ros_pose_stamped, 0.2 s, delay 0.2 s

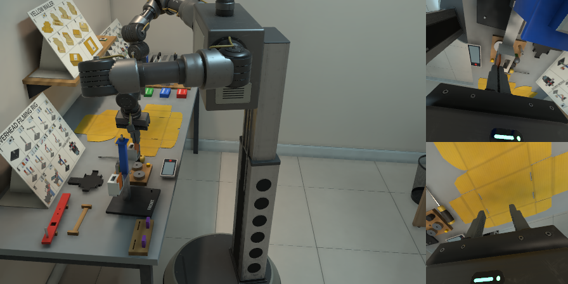R 340 -420 188, 0 0 -100, -36 -93 0, 53. L 364 29 208, -7 -25 -97, 96 -28 0, 2. Base. Camera 338 1418 1002, -16 -85 -50, -99 16 4
right_pose: {position: {x: 0.3395, y: -0.4204, z: 0.1877}, orientation: {x: -0.983, y: 0.182, z: -0.001, w: 0.002}}
right_gripper: {position: 0.0526}
left_pose: {position: {x: 0.3641, y: 0.0290, z: 0.2085}, orientation: {x: 0.793, y: 0.595, z: -0.105, w: 0.077}}
left_gripper: {position: 0.0019}
base: {forward: 0.0000, left: 0.0000, turn_left: 0.000}

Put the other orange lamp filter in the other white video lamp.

left_pose: {position: {x: 0.3645, y: 0.0289, z: 0.1940}, orientation: {x: 0.793, y: 0.595, z: -0.104, w: 0.078}}
left_gripper: {position: 0.0000}
